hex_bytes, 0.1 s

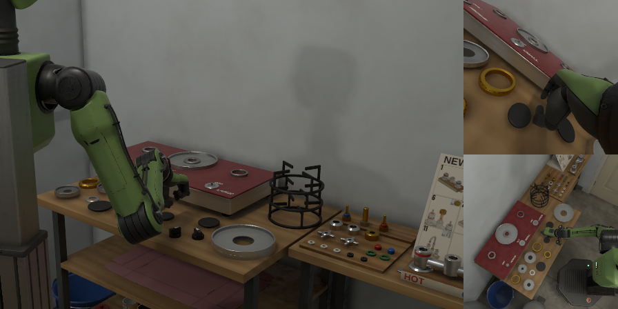R -158 712 1741, 9 98 16, 49 -19 85, 8, tips 18 30 106, 18 64 108, 6 43 75, -10 40 67. Base. Camera 1559, 1 30 95, 100 -2 0

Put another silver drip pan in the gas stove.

800800800800800800E948008008008008008008008008008008008008008007DB
